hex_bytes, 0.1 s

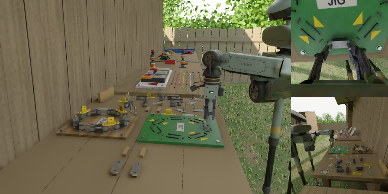R 266 354 1026, 0 100 0, 23 0 97, 57. Base. Camera 412, 0 25 97, 100 0 0

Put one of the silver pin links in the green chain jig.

8007FF8398008008009A9800800800
